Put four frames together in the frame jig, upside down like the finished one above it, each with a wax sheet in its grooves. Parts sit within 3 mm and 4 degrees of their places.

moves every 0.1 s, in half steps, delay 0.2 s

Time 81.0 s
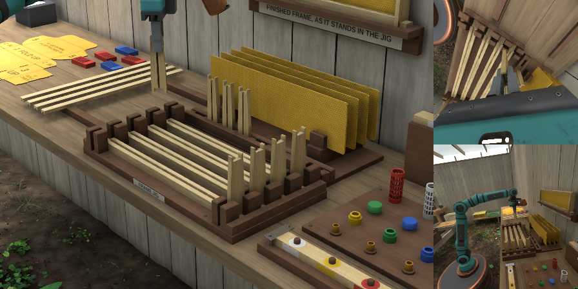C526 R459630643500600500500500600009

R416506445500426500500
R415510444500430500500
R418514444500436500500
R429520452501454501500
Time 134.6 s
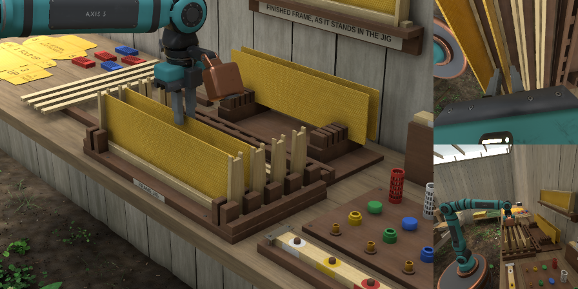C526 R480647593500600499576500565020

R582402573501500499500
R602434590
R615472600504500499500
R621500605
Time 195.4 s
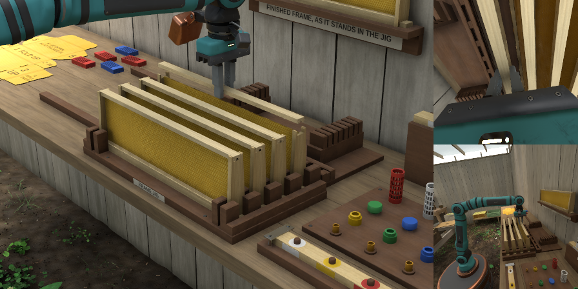C526 R500646610499600500424500435018

R497520500
R497516500
R497510500
hold
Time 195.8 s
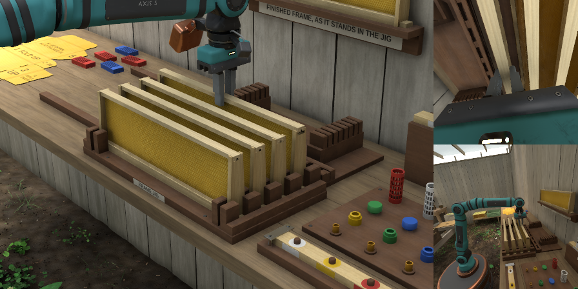C526 R500650610499600500424500434018

hold
hold
hold
R497498500500500500510
hold
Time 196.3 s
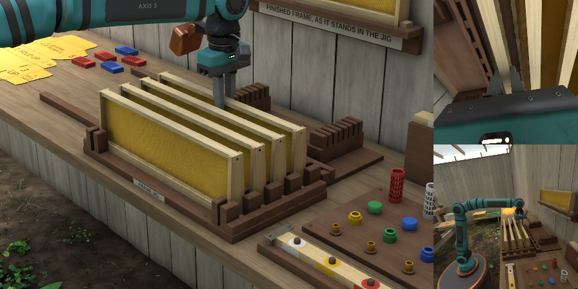C526 R500651610500600500424500435018

R497496500
R496490499
R496472499
R496450499500500500540
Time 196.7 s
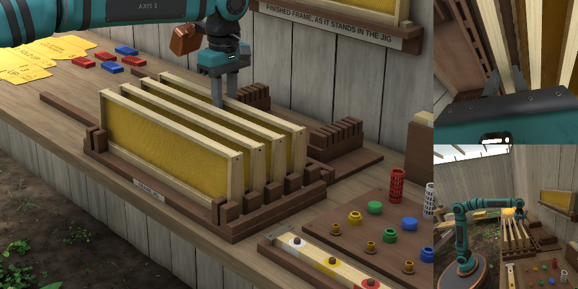C526 R500651610500600500424500435028

R494420497500500500540
R489396492500500500521
R472382478
R452382461
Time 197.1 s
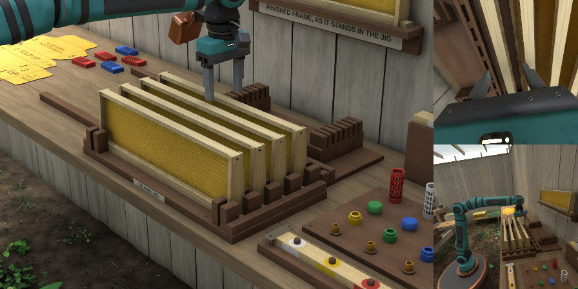C526 R499640610499600500424500435070

R429396441
R415414430
R408436423
R411454425
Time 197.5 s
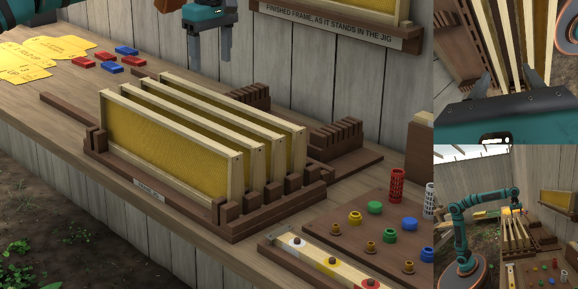C526 R490622602500600500424500434070

R426470438
R445480454
R467490473
R484494487
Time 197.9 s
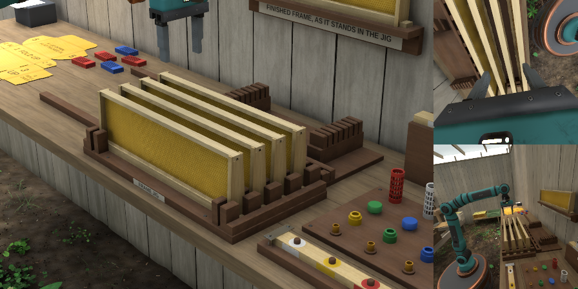C526 R477616591500600501424500434070

hold
hold
hold
hold
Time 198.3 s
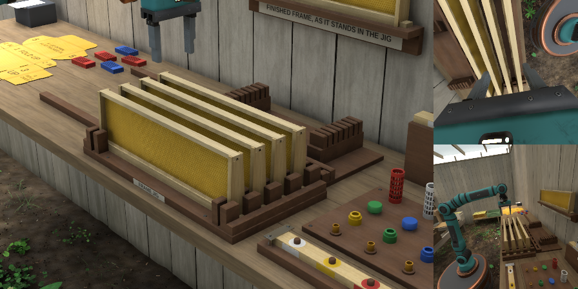C526 R475616589499600500424500435070

hold
hold
hold
hold
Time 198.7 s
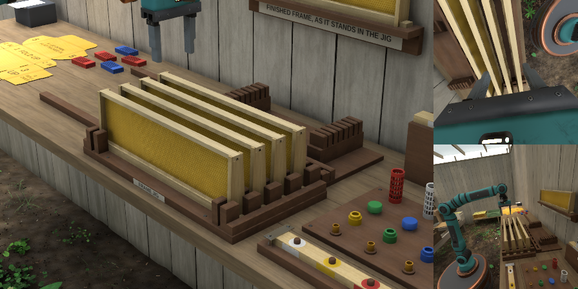C526 R475616589499600500424500435070

hold
hold
hold
hold
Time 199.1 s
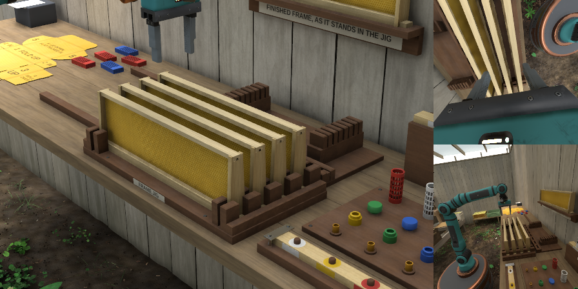C526 R475616589499600500424500435070

done
